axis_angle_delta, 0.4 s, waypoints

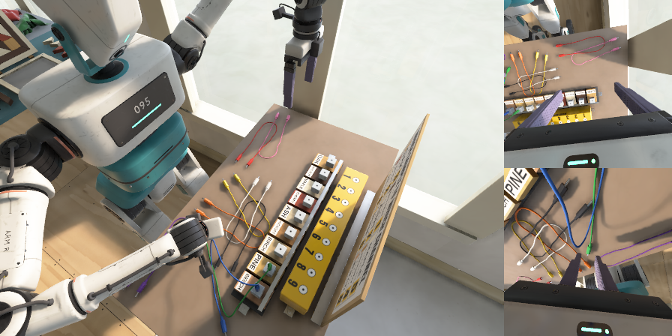R 334 -97 60, -34 32 -89, -69 -72 0, 34. L 406 345 293, 0 0 -100, 0 100 0, 128. Base. Camera 655 -271 788, -35 49 -80, 84 53 -4

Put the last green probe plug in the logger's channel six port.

right position: -1.1 -0.2 -4.4; rotation: 0.65 0.58 -0.48 3.3
left position: 0.0 0.0 0.0; rotation: 0.97 0.22 0.05 0.1
